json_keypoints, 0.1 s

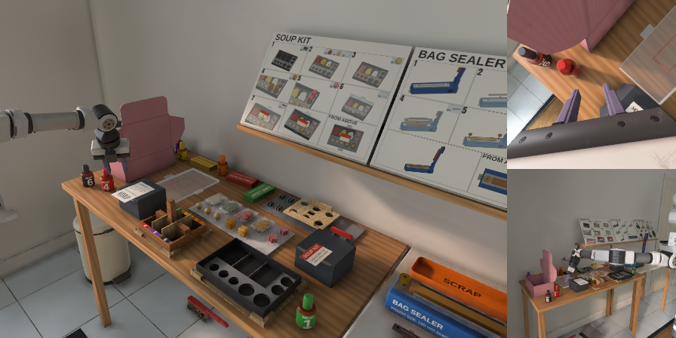R 868 268 113, 29 21 -93, 61 -79 2, 42. Base. Camera 68 -587 660, 82 35 -44, 41 -91 3
{"arm": {"points": [833.2, 243.6, 224.6, 849.4, 292.8, 112.0, 887.4, 243.9, 113.1]}, "base": [0.0, 0.0, 0.000]}

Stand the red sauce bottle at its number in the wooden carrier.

{"arm": {"points": [817.0, 256.4, 217.0, 850.2, 311.9, 111.3, 883.5, 259.7, 112.5]}}
